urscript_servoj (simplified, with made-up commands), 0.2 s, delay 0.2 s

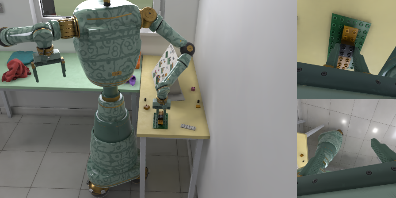R joints 112 77 -90 114 151 -133 87, 361 -391 527, 1 1 -100, 0 -100 -1, 110. L joints 48 45 -104 98 63 -64 61, 288 237 54, 0 0 -100, -47 -88 0, 30. Torso joints 477. Base. Camera 1621 -494 1233, -74 36 -57, 42 91 2
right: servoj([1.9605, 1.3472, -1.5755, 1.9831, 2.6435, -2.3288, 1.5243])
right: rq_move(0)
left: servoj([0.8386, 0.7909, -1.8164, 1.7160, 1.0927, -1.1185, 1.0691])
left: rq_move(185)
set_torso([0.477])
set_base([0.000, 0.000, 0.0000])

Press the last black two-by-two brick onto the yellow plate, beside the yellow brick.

right: servoj([1.9601, 1.3475, -1.5754, 1.9835, 2.6426, -2.3281, 1.5237])
left: servoj([0.8380, 0.7899, -1.8165, 1.7169, 1.0917, -1.1200, 1.0716])
left: rq_move(159)
set_base([0.000, 0.000, 0.0005])
